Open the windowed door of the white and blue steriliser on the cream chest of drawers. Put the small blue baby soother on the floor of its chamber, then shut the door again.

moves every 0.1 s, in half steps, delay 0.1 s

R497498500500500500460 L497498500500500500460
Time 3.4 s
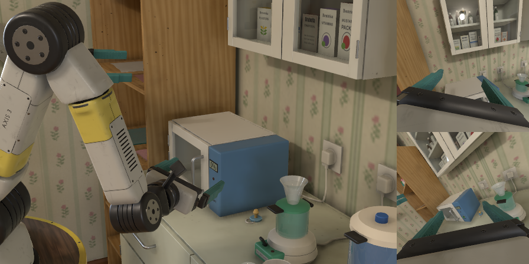C517 R499616541541508591585531458110e437529478 L449573647596507526521539410110e344520568

R503506508496500501460 L502508496495500504460
R512518521490500500460 L508522491490502510460
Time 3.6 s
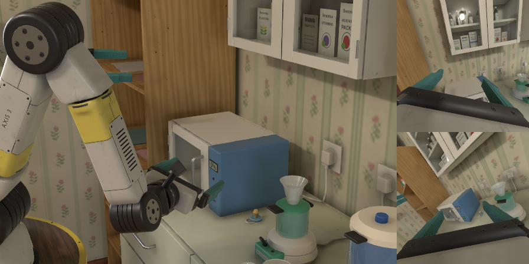C517 R500616542542510590585531458104e437529478 L450574647596509526521538410100e344520568

R518530536484498502460 L514538486485504517460
R526540549478498505467 L521554481479504522460
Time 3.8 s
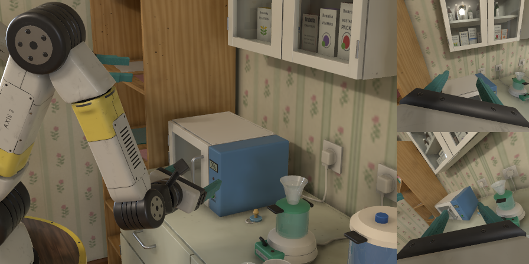C517 R502620546541515590585529457070e438529479 L451578645596516524517534407060e344520568

R529546556475498504500 L524562479477504526473
R533548558472498504500 L525566477477504529500
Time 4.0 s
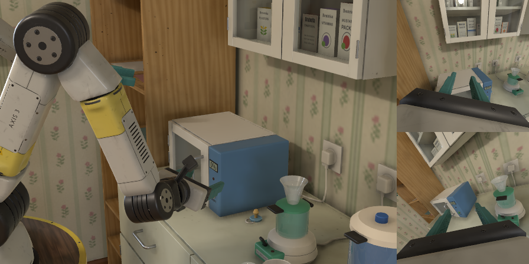C517 R506625552539524589585526455050e440530482 L454585643594527520513527404033e345519570

R534548560472498504500 L526570475478500530500
R534548560474500503500 L527574473482498532500
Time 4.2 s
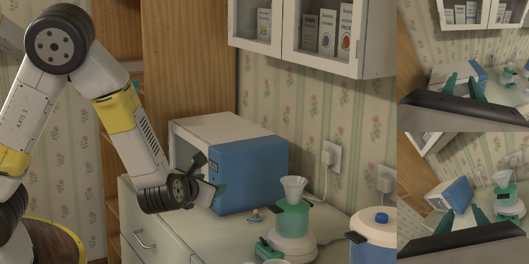C517 R510631559538534586585523453050e443531486 L458593640590540517510520402033e347519572

R534550560474500503500 L531578471483498534500
R534548560474500503500 L532584472485494532500
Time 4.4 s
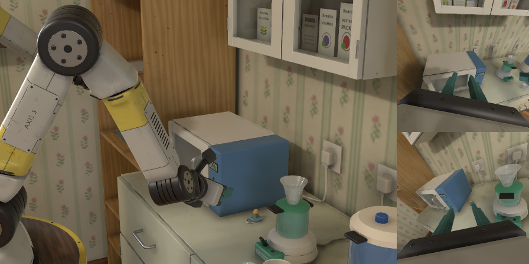C517 R514636566537543582585519452050e447532490 L461602637584552515508514401033e350519576

R534548560476500501500 L533588471486492531500
R534546560477500500500 L535592470489490531500
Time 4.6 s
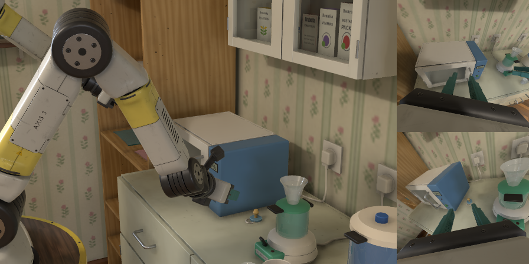C517 R518642573537551578585515450050e450535495 L465612634577563514510510401033e355519580

R534546560477500500500 L539594472493488526500
R534544560478500502500 L540594473495486519500
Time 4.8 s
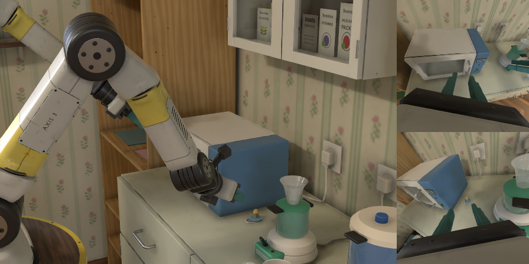C517 R522648579536557573585511449050e454537500 L470623631569571516513509401033e362520586

R527534547484500500500 L531578478496488514500
R515520526492500499500 L517546486498492507500e532516551
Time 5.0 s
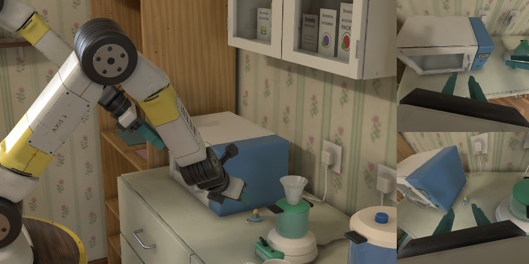C517 R526652585536562570586508449050e458540505 L474632629564575517517508402033e370522592

R507508512496500498500 L507524492498494501500e508516549
R504506512496500498500 L505520496498496501500
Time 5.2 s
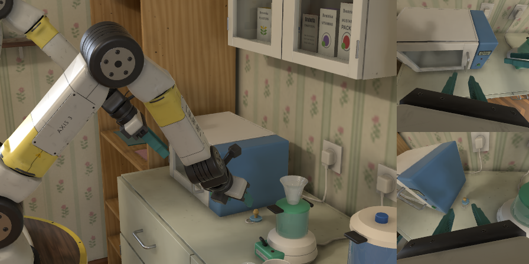C517 R527653587536563569586507449050e459541506 L475635628562576519520508402033e371523597

R507508512 L509520493499498498500
R507510512497500500500 L509520493499496498500
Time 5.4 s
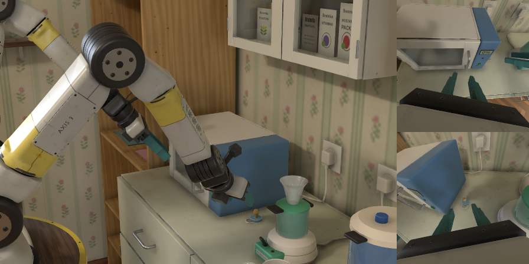C517 R528654589536564568586506449050e460542508 L476637627562576519521507402033e371525602

R506510513496500501500 L509518495498496501500
R507506512 L509520493498498501500
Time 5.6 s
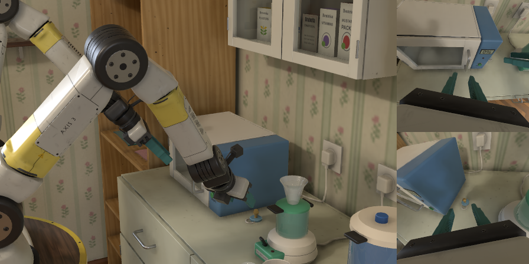C517 R529656590536565567586505449050e461543509 L478640627562576520522507403033e373526605

R508508514496500498500 L508524494498496501500
R514516524493500498500 L516542495496490498500
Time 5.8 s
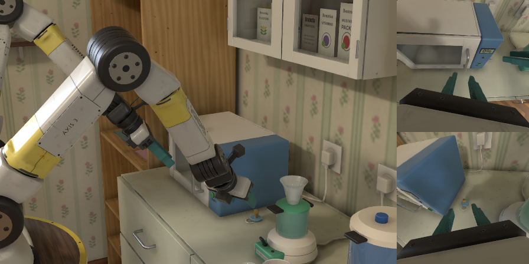C517 R530657592536566566586504449050e461544510 L479642627561577520524506403033e375528608

R520524535492500499500 L529562492493486495500
R519524534493500498500 L529558498493486495500
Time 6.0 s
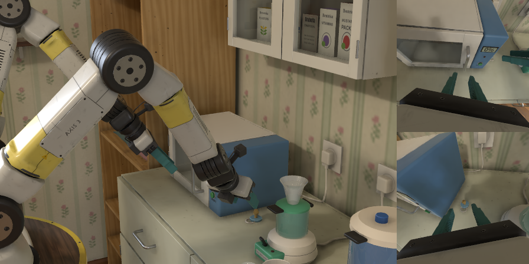C517 R532659596536568564586502449050e464547513 L482650626561576521529503404033e380534618

R514516524495500497500 L520540502495488494500
R507506512 L508520501
